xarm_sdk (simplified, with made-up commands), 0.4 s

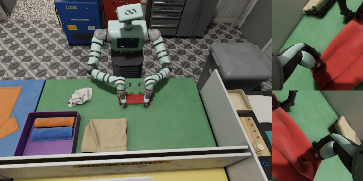R 618 -54 812, -15 0 -99, 98 10 -15, 3, tips 14 34 102, 18 49 104, 4 51 104. L 621 118 812, -16 1 -99, -98 15 16, 6, tips 13 -33 102, 18 -50 104, 4 -53 104. Base. Camera 1300 -66 1953, -57 9 -81, 8 100 5
right.set_servo_cartesian([618.5, -53.7, 811.9, -171.3, -1.2, 95.8])
right.set_gripper_position(35)
right.move_thumb(13.8, 34.0, 102.2)
right.move_index(17.8, 48.7, 103.8)
right.move_middle(3.7, 51.1, 103.8)
left.set_servo_cartesian([621.1, 117.9, 812.2, 171.0, -0.9, -98.3])
left.set_gripper_position(60)
left.move_thumb(13.4, -33.1, 102.3)
left.move_index(17.8, -50.1, 103.8)
left.move_middle(3.6, -52.6, 103.8)
base.move(0.0, 0.0, 0.0)

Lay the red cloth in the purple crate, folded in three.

right.set_servo_cartesian([615.4, -54.2, 811.6, -167.0, -2.0, 95.7])
right.set_gripper_position(1)
right.move_thumb(13.8, 36.9, 101.2)
right.move_index(17.7, 46.7, 103.2)
right.move_middle(3.7, 48.9, 103.7)
left.set_servo_cartesian([618.5, 117.6, 811.4, 166.8, -1.6, -98.2])
left.set_gripper_position(0)
left.move_thumb(13.5, -35.6, 101.5)
left.move_index(17.8, -47.0, 103.2)
left.move_middle(3.6, -52.1, 104.0)
